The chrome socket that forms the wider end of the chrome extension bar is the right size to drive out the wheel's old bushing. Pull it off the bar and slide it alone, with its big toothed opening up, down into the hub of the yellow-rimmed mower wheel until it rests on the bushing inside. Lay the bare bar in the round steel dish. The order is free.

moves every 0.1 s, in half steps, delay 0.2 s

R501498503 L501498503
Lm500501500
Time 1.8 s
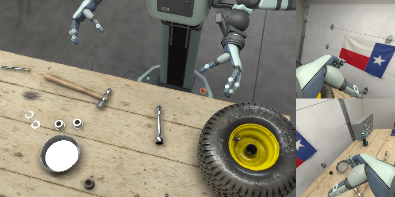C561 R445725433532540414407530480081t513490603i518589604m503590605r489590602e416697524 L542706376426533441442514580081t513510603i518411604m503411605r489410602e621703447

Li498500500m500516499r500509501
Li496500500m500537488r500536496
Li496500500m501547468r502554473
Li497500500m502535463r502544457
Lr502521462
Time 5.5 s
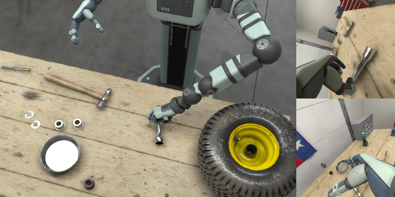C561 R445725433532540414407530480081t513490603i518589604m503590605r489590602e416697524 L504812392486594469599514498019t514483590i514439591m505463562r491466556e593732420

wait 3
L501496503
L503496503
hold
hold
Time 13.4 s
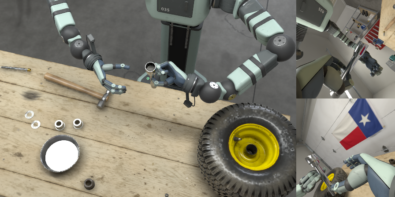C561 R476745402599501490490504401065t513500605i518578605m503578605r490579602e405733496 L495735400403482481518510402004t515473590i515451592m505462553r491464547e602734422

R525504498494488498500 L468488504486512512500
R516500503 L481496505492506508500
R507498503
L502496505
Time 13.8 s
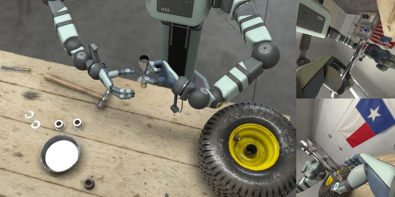C561 R480748400600500499499500400065t513500605i518578605m503578605r490579602e407735491 L489732401404472492508500400003t515473590i515451592m505462553r491464547e593737419

hold
hold
hold
hold
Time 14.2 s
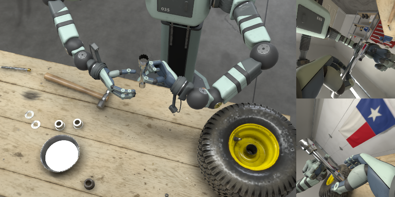C561 R481747401600500499499500400065t513500605i518578605m503578605r490579602e407735490 L489731401404472492509500400003t515473590i515451592m505462553r491464547e592738419

hold
R502496505
R504496506 L502496505t502483491i504518486m500500499r500499500
hold
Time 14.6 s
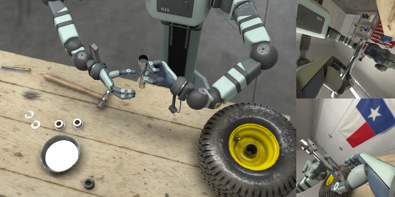C561 R481747401600500499499500400065t513500605i518578605m503578605r490579602e407735490 L489732401404472492508500400003t515473590i515451592m505462553r491464547e592738419

hold
hold
R516494498499500506500t500502500i500496500m500497500r500497500
R531490494500500511500t500506500i500492500m500493500r500493500
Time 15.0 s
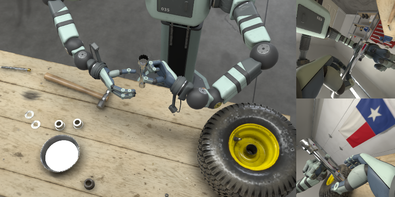C561 R481747401600500499499500400065t513500605i518578605m503578605r490579602e407735491 L489731401404472492509500400004t515473590i516452591m505462552r491463547e592738419

R544492493498500510500t500509500i500489500m500490500r500490500
R554496497499500508500t500511500i500489500m500489500r500489500
R555500499t500510500i500489500m500489500r500489500
R553502503t500510500i500489500m500489500r500489500
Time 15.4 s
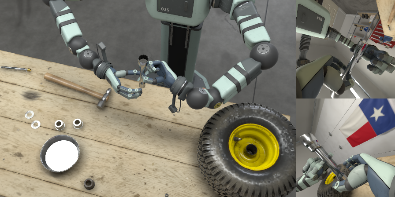C561 R488746399600506499499499400050t513507605i518569605m503570605r490571602e408732487 L489731401404472492509500400004t515473590i516452591m505462552r491463547e592738419

R548502505t500510500i500495500m500495500r500495500
R543500505t500509500i500495500m500495500r500495500
R537500505t500504500m500496500r500496500
R528500505t500504499m500498500
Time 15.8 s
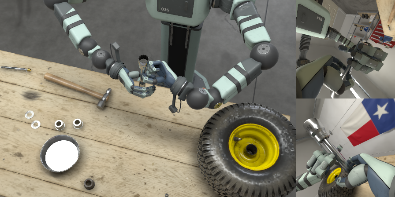C561 R499747399600507499499500400026t513520605i518558605m503559605r490560602e412730481 L489731401404472492509500400004t515473590i516452591m505462552r491463547e592738419

R515500504t501516495i500491498m500495498
Rt500501500i500499500m500499500
Ri500502500
Ri500504501
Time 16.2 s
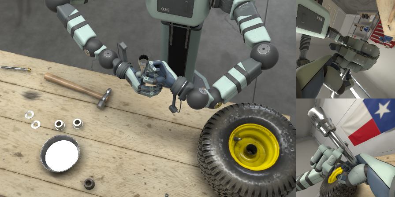C561 R503747399600507499499500400011t513529603i518552604m503554604r490556602e414730479 L489731401404472492509500400004t515473590i516452591m505462552r491463547e592738419

Rt499491500i500492500m500493500r500494500
Rt497480500i499479491m501480489r501480491
Rt495471500i499479491m501480489r501480490
Rt495470498i499485492m502482487r502482489
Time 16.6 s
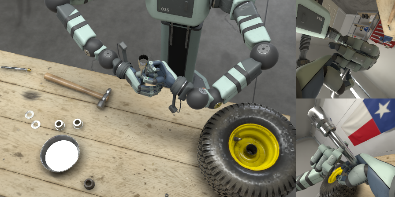C561 R503747399600507499499500400018t512521604i518550605m503551605r490553602e414730479 L489731401404472492509500400004t515473590i516452591m505462552r491463547e592738419

Rt496471492i500491492m501485485r503485486
Rt497478491m500488485r502486485
Ri500497494m500493487r502488484
Ri500497494m500497490r501494487
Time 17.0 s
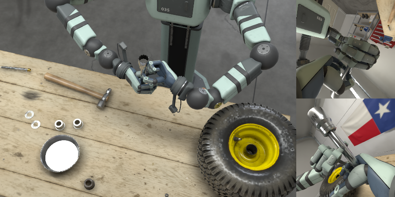C561 R503747399600507498499500400032t506482599i516529592m505525584r493526583e414730479 L489731401404472492509500400004t515473590i516452591m505462552r491463547e592738419

Ri499498494m500500492r500498490
Ri499498494m500501493r500500492
Ri500499494m500502494r500501493
Rt500495497i500499494m500502494r500502493
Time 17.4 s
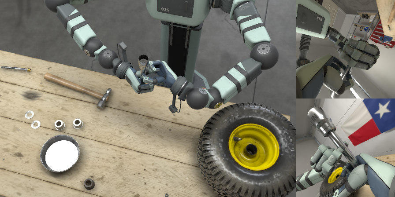C561 R503747399600507498498500400032t506480598i516526584m505523572r493520568e414730479 L489731401404472492509500400004t515473590i516452591m505462552r491463547e592738419

Ri500499493m500502493r500502494
Ri500500494m500503494r499503494
Ri500500494m500503494r499503494
Ri500501494m500504495r499504495
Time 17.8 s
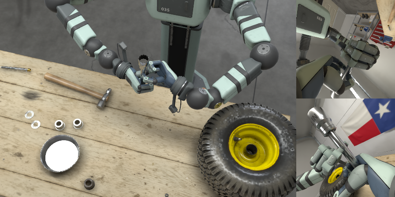C561 R503747399600507498499500400036t506476596i516525577m505525565r493522561e414730479 L489731401404472492509500400004t515473590i516452591m505462552r491463547e592738419

Ri500501494m500504495r500504495
Ri500501494m500504495r500504495
Ri500502494m500504495r500504495
Ri500502494m500505495r500504496
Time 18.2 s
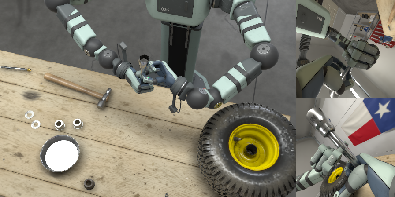C561 R503747399600507498499500400040t506475596i516526569m505530558r492527554e414730479 L489731401404472492509500400004t515473590i516452591m505462552r491463547e592738419

Ri501503495r499504496
R501498503i501503495m500504496r499504495
Ri501503495m500504495r499504495
Ri500503495m500504494
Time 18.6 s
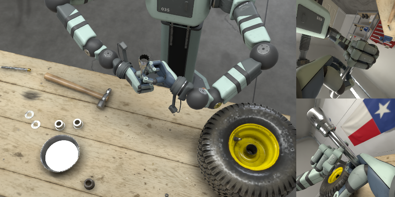C561 R503747399600507498498500400043t506475596i516528562m505533556r492529552e414730479 L489731401404472492508500400004t515473590i516452591m505462552r491463547e592738419

Ri500504496r500504494 L503498503t501486493i503514490
Lt500495498i501505497
L504498506t500501500i500500501
Li500499500
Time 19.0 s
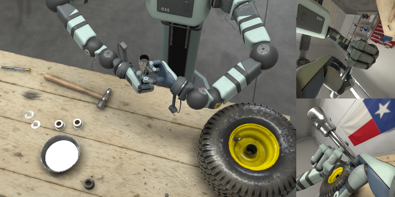C561 R503747399600507498498500400045t506475596i517533556m505534555r492529552e414730479 L489731401404472492508500400004t515474590i516452591m505462552r491463547e592738419

L503498503t500500499i500499500
Lt500500499i500499499
Lt500503499i500497499
Lt499507501i499491500m500501503r500501502
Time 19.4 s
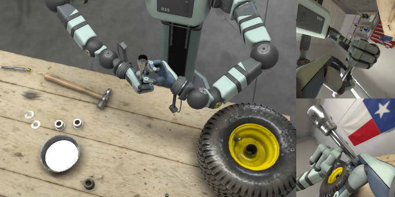C561 R503747399600507498498500400046t506475596i517534555m505534555r492529552e414730479 L489731401404471492509500400007t515475590i516450592m505462552r491463547e592738419

Lt498510500i498489500m500500505r500502505
Li498490500m500500506r500502505
Lt499503500m500500505r500501505
Lm500500505r500501504
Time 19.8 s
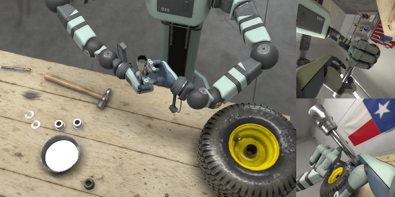C561 R503747399600506498498500400046t506475596i517534555m505534555r492529552e414730479 L489731401404472492508500400021t514485590i514439591m505463557r491465551e592738419

hold
Lm500500502
L503500503r500500501
hold
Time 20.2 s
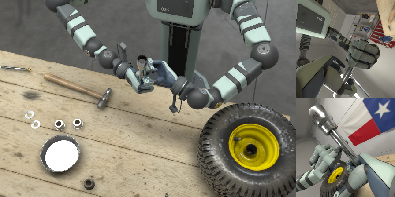C561 R503747399600506498498500400046t506475596i517534555m505534555r492529552e414730479 L489731401404472492509500400022t514485591i513437591m505463562r491466555e592738419

L508498506
L531494509506496496500
L556486511513490490500
L569464512526482481500e591458537
L564442514538476473500e594448549
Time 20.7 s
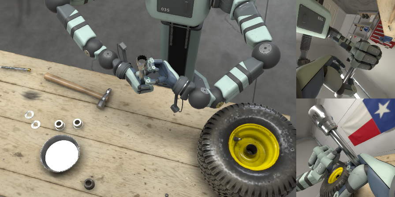C561 R503747399600506499499500400046t506475596i517534555m505534555r492529552e414730479 L493731401404474489511503401022t514485591i513437591m505463562r491466555e600734422

L542426514544470469500e580442556
L518420510546468468500
L497420507546470468500
L487422505547470466500
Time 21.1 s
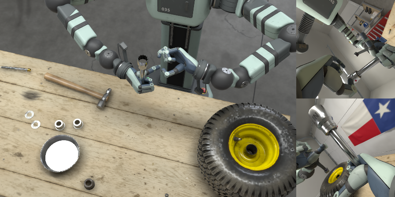C561 R504747399600506499499500400046t506475596i517534555m505534555r492529552e414731479 L504721403405495469529523407022t514485591i513437591m505463562r491466555e615725431

L486426503547468466500
L488434503547468466500
L487446505546468468500
L486456503549468467500
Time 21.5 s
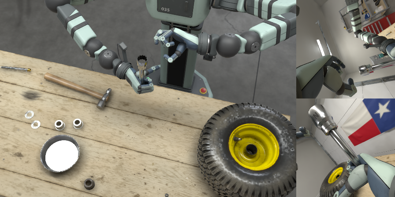C561 R503747399600506499499500400046t506475596i517534555m505534555r492529552e414731479 L503704402420536452560543432022t514485591i513437591m505463562r491466555e617706441

L485470500549468467500
L485482500546468468500
L485492500546468468500
L485500500547468466500
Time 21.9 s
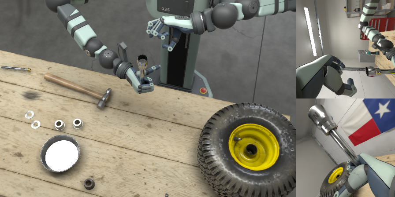C561 R503747399600506499499500400046t506475596i517534555m505534555r492529552e414731479 L501697403445570456583544466022t514485591i513437591m505463562r491466555e606692446

L485506500546468468500
L483512499544470469500
L482518497540472472500
L482522497534476476500
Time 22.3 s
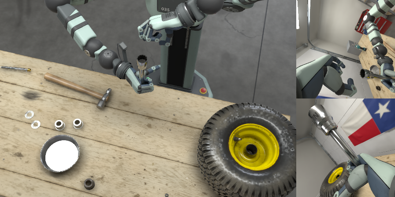C561 R503747399600506498499500400046t506475596i517534555m505534555r492529552e414731479 L498698402473593475596528500022t514485591i513437591m505463562r491466555e588682450

L481526498528482479500
L481528498520486484500
L488520502510492491500
hold
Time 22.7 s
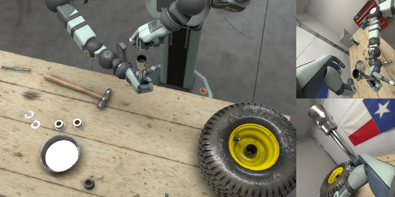C561 R503747399600506498498500400046t506475596i517534555m505534555r492529552e414731479 L494703402491599495598510519022t514485591i513437591m505463562r491466555e575681451

hold
hold
hold
hold
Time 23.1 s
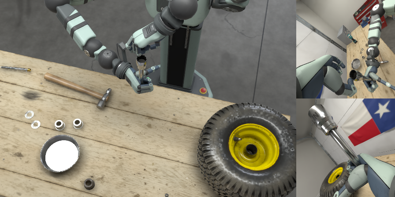C561 R503747399600506498499500400046t506475596i517534555m505534555r492529552e414731479 L493706402495600499597505523022t514485591i513437591m505463562r491466555e571681451

L502500501
hold
L504500502
hold
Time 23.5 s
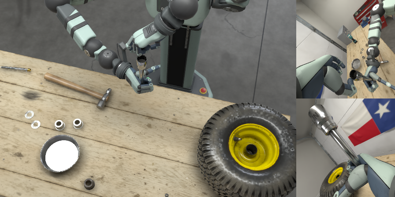C561 R503747399600506498498500400046t506475596i517534555m505534555r492529552e414731479 L493706402495600499597505523022t514485591i513437591m505463562r491466555e571681450

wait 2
Lt500500501i500499502m500500501
Lt500504506i500494508m499500510
Lt501513512i502484513m499490528
Lt500521511i503479510m499465539
Lt501521506i506483504m501453531
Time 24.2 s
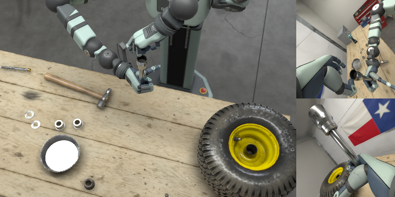C561 R503747399600506498499500400046t506475596i517534555m505534555r492529552e414731479 L493706402495600499597505523031t514489597i513429600m504463574r491466555e571681450

Lt499513501m501462515
Lt499506500i503497500m501476503
hold
Lt499501500
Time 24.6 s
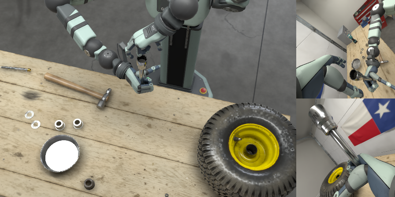C561 R503747399600506498499500400046t506475596i517534555m505534555r492529552e414731479 L493706402495600499597505523081t514509603i519412604m505419606r491466555e571681450

hold
L501502503t500497501i501506501m500503500
L497510501501500503500t500493501i501509501m500507499
L496518500503500503500t500490501i500511500m500510499
L496520498503500503500t500489500i500510500m500511500
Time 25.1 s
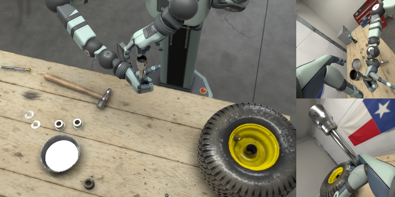C561 R503747399600506498499500400046t506475596i517534555m505534555r492529552e414731479 L492706402495600499597505523081t513509604i520415605m505413606r491466555e572682450

L498520499t500490500i500505500m500511500
L499522502501500503500t500496500i500505500m500505500
L498520504t500495500i500505500m500505500
L500516504t500495500i500502500m500502500
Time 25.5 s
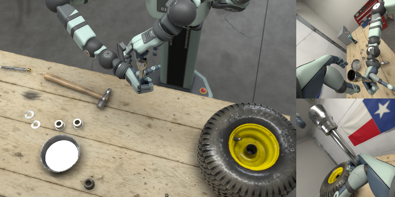C561 R503747399600506498498500400046t506475596i517534555m505534555r492529552e414731479 L491710401493600501597506523060t513497604i520425605m505425605r491466555e573683448

L503510503t500483499i500506500m500507499r500500498
L503504503t500499500i500501500m500501500r501500500
Lt500502500
Lr500500501
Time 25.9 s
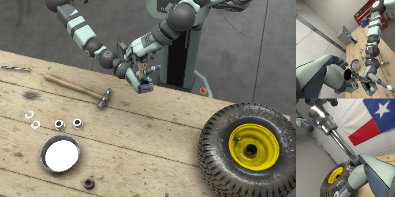C561 R503747399600506499499500400046t506475596i517534555m505534555r492529552e414731479 L491714401492600501597507523047t513489605i520430605m505430605r491466555e575684446

hold
hold
hold
hold
hold
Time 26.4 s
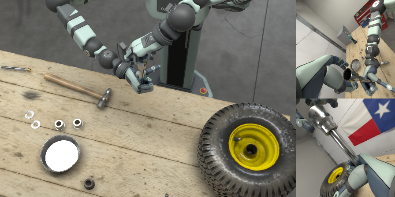C561 R503747399600506498498500400046t506475596i517534555m505534555r492529552e414731479 L491714401492600501597507523049t513491605i520430605m505430605r492466555e575684446

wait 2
L503498503498500499500t500496500i500503500m500503500
Lt500494500i500505500m500505500
L500500504499500497500i500505500m500505500
L500500504497500497500t500496500i500505500m500505500
Lt500496500i500505500m500505500
Lt500496500i500505500m500505500
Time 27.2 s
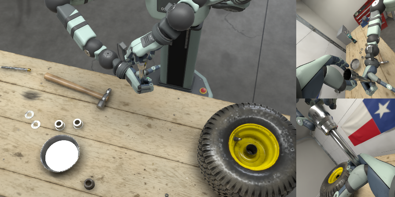C561 R503747399600506498499500400046t506475596i517534555m505534555r492529552e414731479 L490714401494600500597506523039t513486605i520435605m505434605r492466555e574684447

L504500502t500496500i500505500m500505500
Lt500496500i500505500m500505500
Lt500501500i500505500m501500500
Li500505500m500499500
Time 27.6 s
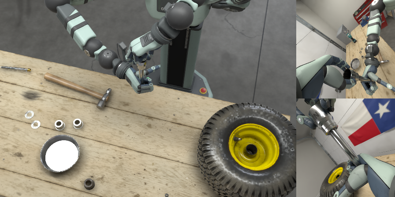C561 R503747399600506498499500400046t506475596i517534555m505534555r492529552e414731479 L490714401494600499597506523029t513483605i520442605m505440605r492466555e573684447

Lt500492499i500503499m500504499
Lt502478495i499507498m499510497r500500498
Lt502476493i499508497m500511496
Lt502476493i498510497m500511496r500500497
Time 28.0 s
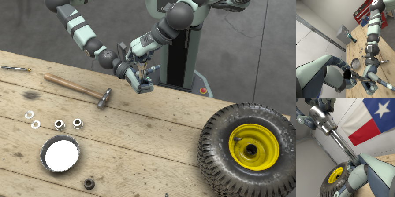C561 R503747399600506498498500400046t506475596i517534555m505534555r492529552e414731479 L490714401494600499597506523027t513482605i520444605m505441605r492466555e573684447

Lt502476492i498511496m500512495
Lr500500498
Lr500500498
R503498503 Lm499512496r500500498
L503498503
L503494503r500500498
L503492503
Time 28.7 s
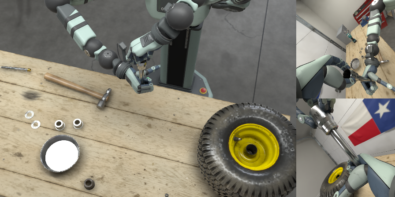C561 R503747399600506499499500400046t506475596i517534555m505534554r492529552e414731479 L490714401494600499597506523025t513481604i520444605m505441605r492466550e574684447

L503490503
L503486503t502473490i498513496m500514494r500499498
L503484503t503470488i498514495m500516493
L503482503t503467486i498516495m500517493
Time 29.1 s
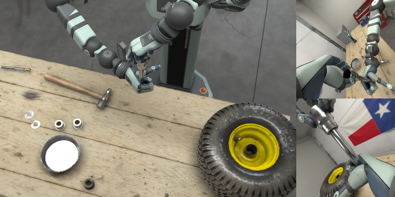C561 R503747399600507499499499400046t506475596i517534555m505534554r492529552e414730479 L490714401495600499597505523025t513480604i520444605m505441605r492466549e573683447

L505478504r500499499
L505474504
L505470504m499518492r500499500
L503476503
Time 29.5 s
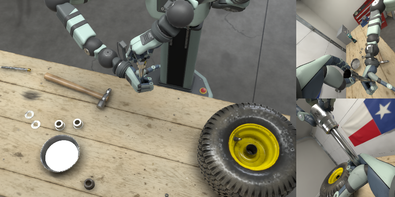C561 R503747399600508498499500400046t506475596i517534555m505534554r492529552e414730479 L491710401494600499597506523025t513480604i520444605m506441605r492465547e572683448

L504478502
L504476502
L505484504
L505494504
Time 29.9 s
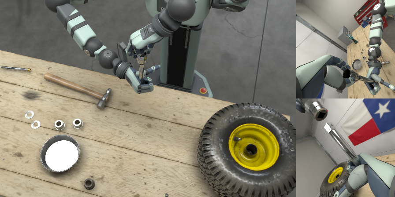C561 R503747399600507499499500400046t506475596i517534555m505534554r492529552e414730479 L491706401494600499597506523024t513480604i520444605m505441605r492464547e570682450

hold
hold
L528508490500492500500
L558520477502484501500e539506486
L587528463503478499500e560510482
